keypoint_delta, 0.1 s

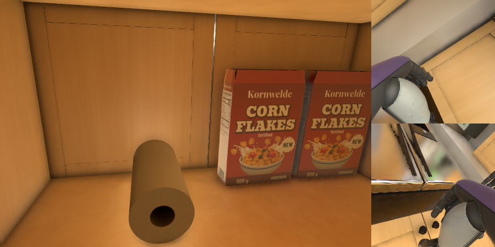R 6 253 723, 18 -1 -98, 73 67 12, 44, tips 27 33 217, 27 131 219, 11 76 130, -17 70 116, -37 69 104. L 264 266 850, -27 -6 -96, -96 -5 27, 168, tips 26 18 216, 37 -182 218, 7 -183 219, -22 -184 213, -49 -181 180. Camera 310, 1 27 96, 100 -2 0

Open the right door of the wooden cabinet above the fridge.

R511497496502510499502496501t500500500i500500500m500500500r500500500l500500500 L500500500498500501498499499
